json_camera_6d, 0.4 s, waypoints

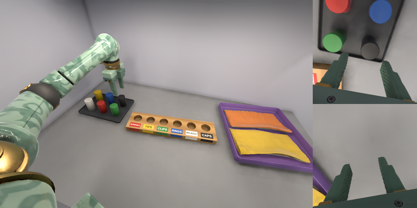R 402 249 291, 1 75 66, -39 61 -69, 45. L -192 -74 636, 1 75 66, 30 -64 71, 54. Base. Head 32 41. Camera 1288, 0 -75 -66
{"right": {"position": [0.402, 0.249, 0.291], "rotation": [0.919, 0.254, -0.302, -0.394, 0.612, -0.685], "gripper": 0.045}, "left": {"position": [-0.192, -0.074, 0.636], "rotation": [-0.955, -0.193, 0.225, 0.297, -0.635, 0.713], "gripper": 0.054}, "base": [0.000, 0.000, 0.000], "head": [0.550, 0.722]}

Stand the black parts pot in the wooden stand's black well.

{"right": {"position": [0.402, 0.249, 0.291], "rotation": [0.919, 0.254, -0.302, -0.394, 0.612, -0.686], "gripper": 0.045}, "left": {"position": [-0.189, -0.040, 0.681], "rotation": [-0.952, -0.198, 0.233, 0.305, -0.631, 0.713], "gripper": 0.054}, "base": [0.000, 0.000, 0.000], "head": [0.548, 0.723]}
